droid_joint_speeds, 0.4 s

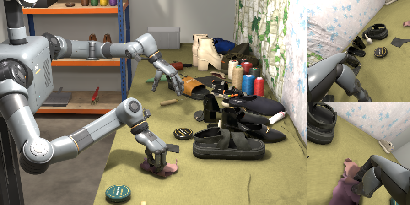R joints 27 48 -40 113 15 -94 84, 578 -241 759, 2 -1 -100, 81 -59 3, 13, tips 16 20 123, 23 47 124, 6 52 125, -13 41 67. L joints 39 65 -33 118 59 -71 33, 595 204 877, -1 0 -100, -94 34 1, 96, tips 17 13 122, 29 -106 123, 6 -107 125, -13 -40 66. Torso joints 516. Camera 657 -1593 1538, -6 93 -37, 100 6 -2

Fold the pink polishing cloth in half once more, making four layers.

[0.00, 0.00, 0.00, -0.01, 0.00, 0.00, 0.00, 1.00, 0.006, 0.084, -0.025, -0.003, -0.037, -0.015, 0.000, -0.029, -0.020, 0.000, 0.000, -0.008, 0.01, -0.01, -0.01, -0.01, 0.00, 0.00, 0.00, 0.00, 0.000, 0.000, 0.000, 0.000, 0.000, 0.000, 0.000, 0.000, 0.000, 0.000, 0.000, 0.000, 0.000]
